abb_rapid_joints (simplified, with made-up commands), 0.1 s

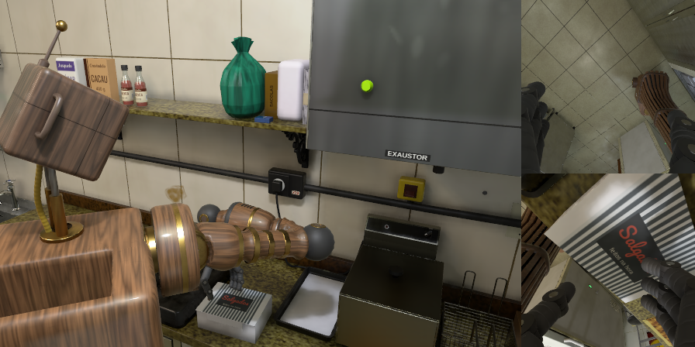R joints -10 80 140 87 -106 123, 267 -370 137, -31 -7 -95, 31 -95 -3, 72, tips 0 -46 145, 23 44 147, 0 44 147, -23 44 147. L joints -3 135 68 -47 102 -106, 425 601 536, 0 0 -100, 0 -100 0, 126, tips 0 76 145, 23 -74 147, 0 -74 147, -23 -74 147. Torso joints 916. Camera -728 -150 888, 89 -31 -34, -33 -95 0
T_ROB_R: MoveAbsJ [-9.7,80.3,139.9,87.4,-105.9,122.6], v10, fine, tool0;
T_ROB_R: g_MoveTo 71.7;
T_ROB_R: Set_thumb [0.0,-45.6,145.1];
T_ROB_R: Set_index [23.0,43.8,146.6];
T_ROB_R: Set_middle [0.0,43.8,146.6];
T_ROB_R: Set_ring [-23.0,43.8,146.5];
T_ROB_L: MoveAbsJ [-2.8,134.7,68.3,-46.6,102.4,-105.6], v10, fine, tool0;
T_ROB_L: g_MoveTo 126.1;
T_ROB_L: Set_thumb [0.0,75.8,144.9];
T_ROB_L: Set_index [23.0,-74.1,146.5];
T_ROB_L: Set_middle [0.0,-74.1,146.5];
T_ROB_L: Set_ring [-23.0,-74.1,146.5];
Set_torso [916.1];

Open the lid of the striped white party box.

T_ROB_R: MoveAbsJ [-13.7,83.9,140.6,89.2,-105.7,128.8], v200, fine, tool0;
T_ROB_R: g_MoveTo 72.2;
T_ROB_R: Set_thumb [0.0,-46.1,145.1];
T_ROB_R: Set_index [23.0,44.1,146.6];
T_ROB_R: Set_middle [0.0,44.1,146.6];
T_ROB_R: Set_ring [-23.0,44.1,146.6];
T_ROB_L: MoveAbsJ [-2.9,134.9,68.1,-46.5,102.5,-105.7], v10, fine, tool0;
Set_torso [915.3];
